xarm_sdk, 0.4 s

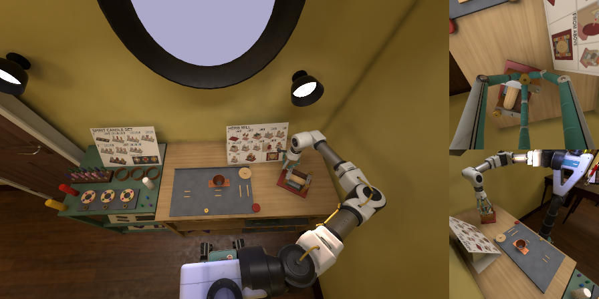R 544 -443 157, 2 -2 -100, 68 -73 2, 20, tips 0 -15 199, 15 9 199, -14 10 199. Base. Camera 45 -17 1184, 54 -4 -84, -8 -100 -1
arm.set_servo_cartesian([544.4, -442.9, 157.5, 178.6, -0.1, 43.0])
arm.set_gripper_position(98)
arm.move_thumb(0.0, -14.7, 198.6)
arm.move_index(14.9, 8.9, 199.0)
arm.move_middle(-14.3, 9.6, 198.9)
base.move(0.0, 0.0, 0.0)

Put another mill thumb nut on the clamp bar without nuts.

arm.set_servo_cartesian([563.1, -507.6, 157.7, 177.9, 0.1, 54.4])
arm.set_gripper_position(26)
arm.move_thumb(0.0, 4.0, 191.8)
arm.move_index(-11.0, -6.0, 187.2)
arm.move_middle(10.4, -5.5, 187.9)
base.move(0.0, 0.1, 0.0)
